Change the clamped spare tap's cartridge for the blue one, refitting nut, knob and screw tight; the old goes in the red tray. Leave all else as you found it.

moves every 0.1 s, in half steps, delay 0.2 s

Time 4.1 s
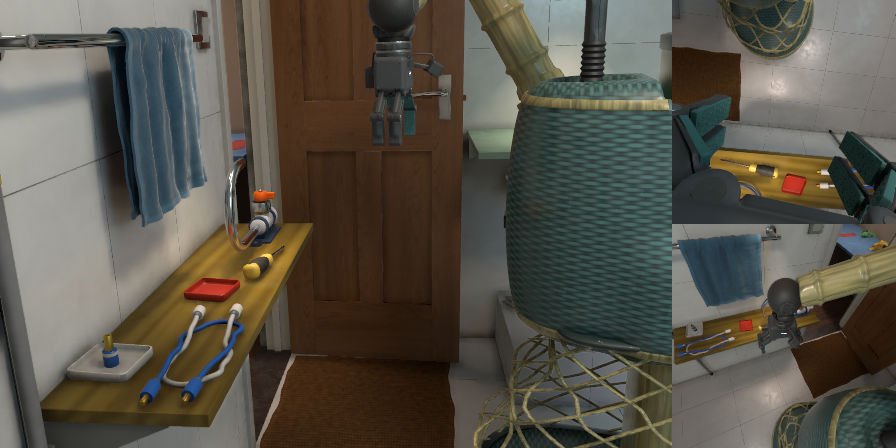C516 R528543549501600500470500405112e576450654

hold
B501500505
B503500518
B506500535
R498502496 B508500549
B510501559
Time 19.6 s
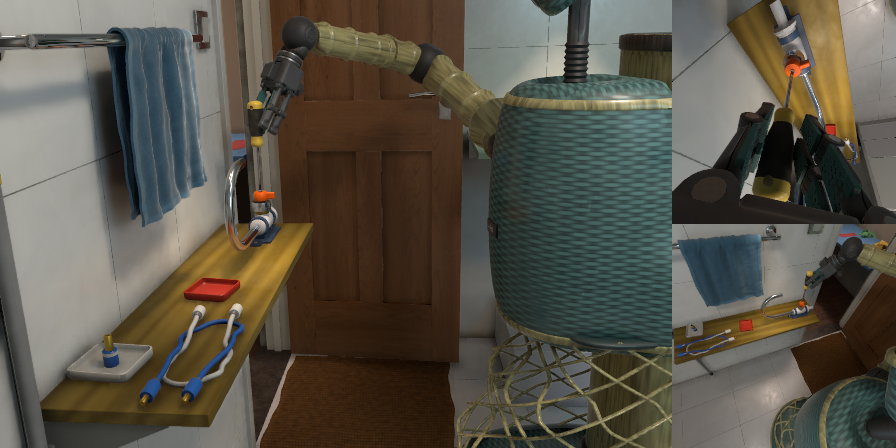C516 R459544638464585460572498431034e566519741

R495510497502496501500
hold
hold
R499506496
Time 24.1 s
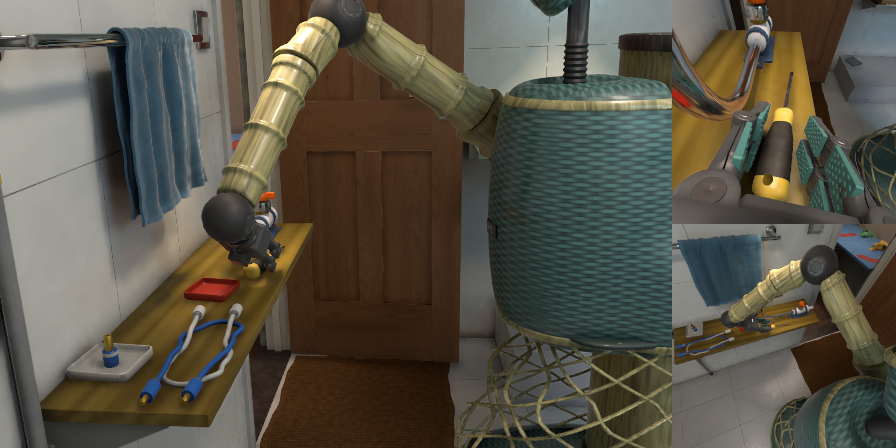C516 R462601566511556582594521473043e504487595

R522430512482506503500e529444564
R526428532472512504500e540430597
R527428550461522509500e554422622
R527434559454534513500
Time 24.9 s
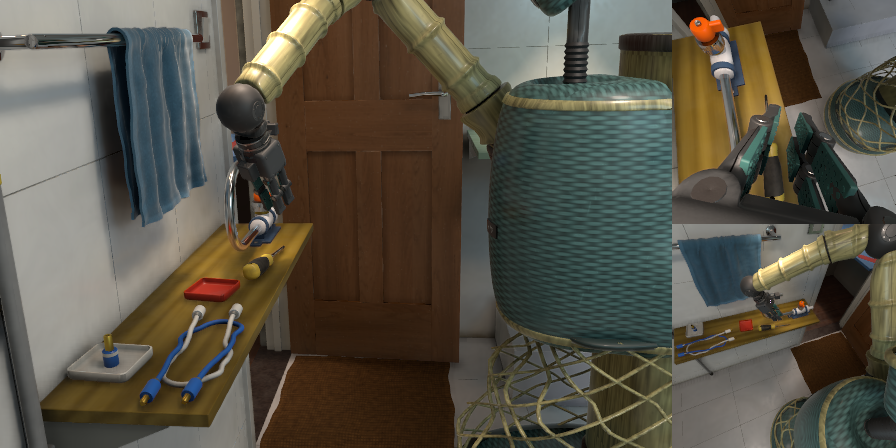C516 R470574580521587544576514436020e522464633

R501474562471594536500e596466601
R498482557480598533500e597460555
R494488552491600526500e590456509
R492492552497602520500e575454472
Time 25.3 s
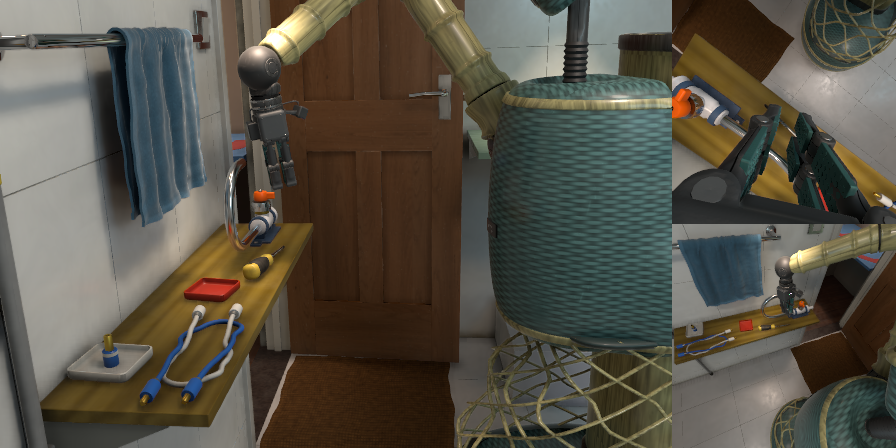C516 R471567596509599504505504400020e547454665

R489498549501604512500e558458448
R489500547502606506500e541462434
R488504545501606502500
R488506543500606500500
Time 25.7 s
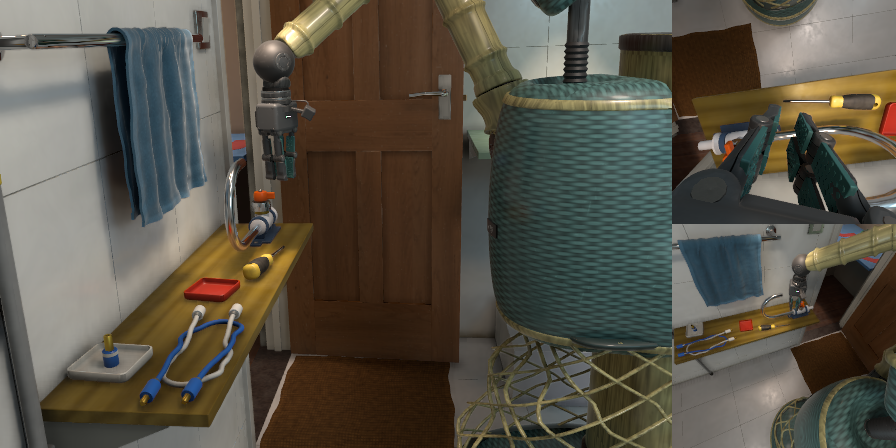C516 R469566607500600500431500427020e560445656

R487510541500606500500e510482414
R484512540500606500500e502488414
R484514540502606499500e495494410
R484514538502606499500e488500408
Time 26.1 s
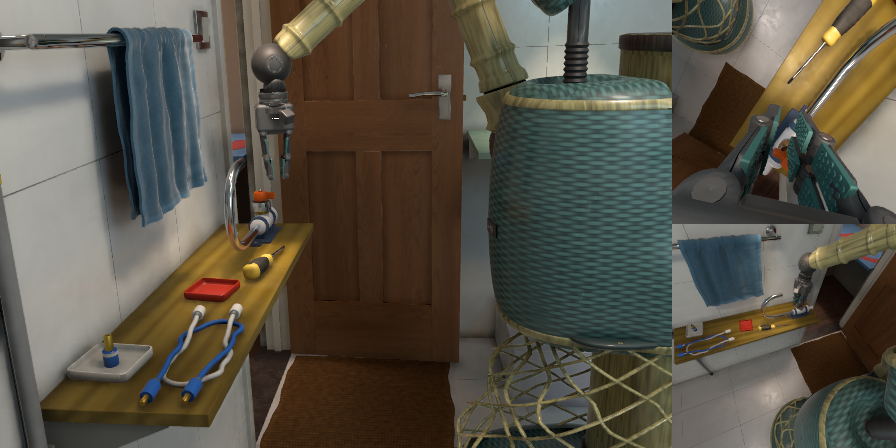C516 R466569617500600499400500501020e562441638

R483516534500606500500e482504407
R483518534501606502500e476510409
R481520535502604501500e470518411
R481522535500604500500
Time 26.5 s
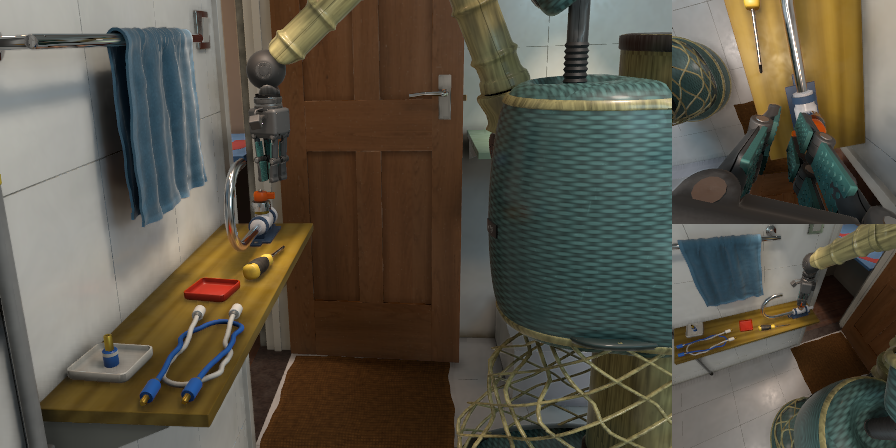C516 R463572624500600499425501567020e560441623

R484524530500594500500e459532410
R486524523500576500500
R489518513502550501500
R494514508502524501500
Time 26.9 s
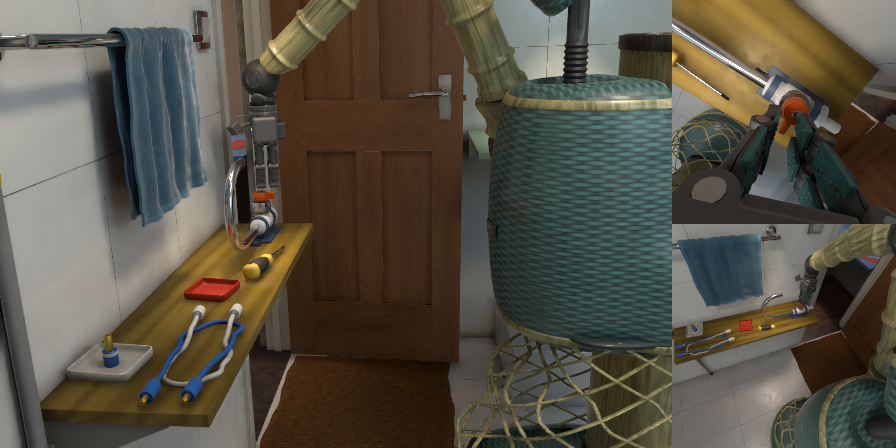C516 R459577631501600499491501600020e552446604

R499510504500508500500
R500508500500502500500
hold
hold
